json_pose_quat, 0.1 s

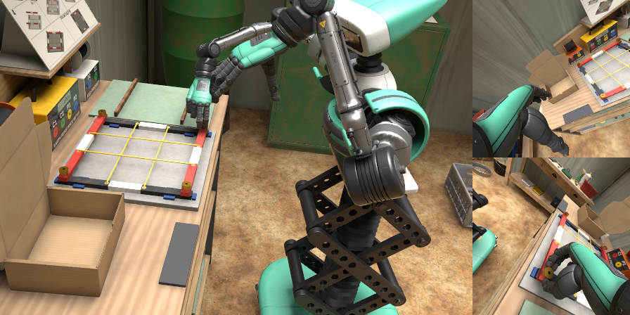R 476 -166 921, 0 0 -100, 17 99 0, 23, tips 15 27 124, 24 66 125, 6 65 125, -10 40 66, -22 39 59. L 413 323 1268, 0 0 -100, -100 0 0, 96, tips 15 12 123, 21 -106 124, 4 -106 125, -13 -107 122, -28 -104 102. Base. Camera 519 1203 1701, -10 -83 -55, -99 6 9
{"right": {"position": [0.476, -0.166, 0.921], "rotation": [0.002, 0.084, 0.996, 0.001], "gripper": 0.023, "thumb": [0.015, 0.027, 0.124], "index": [0.024, 0.066, 0.125], "middle": [0.006, 0.065, 0.125], "ring": [-0.010, 0.040, 0.066], "little": [-0.022, 0.039, 0.059]}, "left": {"position": [0.413, 0.323, 1.268], "rotation": [0.001, 0.707, -0.707, 0.001], "gripper": 0.096, "thumb": [0.015, 0.012, 0.123], "index": [0.021, -0.106, 0.124], "middle": [0.004, -0.106, 0.125], "ring": [-0.013, -0.107, 0.122], "little": [-0.028, -0.104, 0.102]}, "base": [0.000, 0.000, 0.000]}

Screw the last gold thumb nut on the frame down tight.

{"right": {"rotation": [0.002, 0.159, 0.987, 0.000], "gripper": 0.017, "thumb": [0.015, 0.029, 0.124], "index": [0.024, 0.062, 0.125], "middle": [0.006, 0.063, 0.125], "little": [-0.021, 0.039, 0.059]}}
